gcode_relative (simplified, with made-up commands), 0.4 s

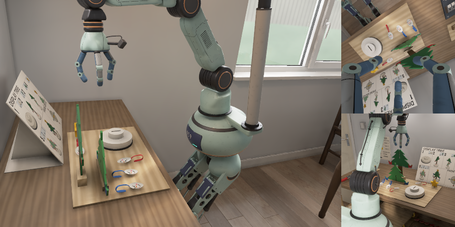R 524 112 1132, -5 7 -100, 89 46 -2, 76, tips 0 -47 147, 39 23 147, -39 23 147. Base. Camera 666 949 1372, -42 -82 -39, -90 42 9

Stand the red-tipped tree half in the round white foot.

G91 G1 X56.4 Y48.2 Z-24.0 A-2.3 B-1.2 C-20.8 S64.1
M100 (thumb) 0.0 4.3 0.5
M100 (index) -1.0 -0.6 0.2
M100 (middle) 1.0 -0.6 0.2
